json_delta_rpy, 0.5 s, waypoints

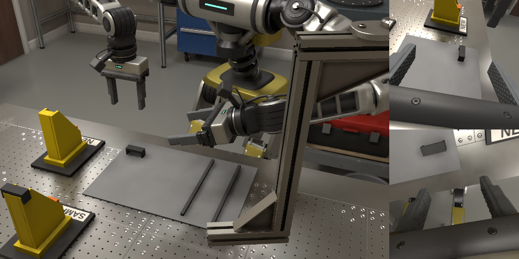R 393 -58 938, -1 0 -100, 35 -94 0, 68. L 404 145 949, 32 -88 -34, -94 -34 0, 100. Base. Camera 959 661 1422, -64 -55 -53, -66 75 0

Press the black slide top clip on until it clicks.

{"right": {"position": {"x": 27.1, "y": 43.7, "z": -82.4}, "rotation": {"roll": 0.3, "pitch": -0.3, "yaw": 0.0}, "grip": 0.63}, "left": {"position": {"x": 0.0, "y": -0.1, "z": 0.1}, "rotation": {"roll": 0.0, "pitch": 0.0, "yaw": -0.1}}}
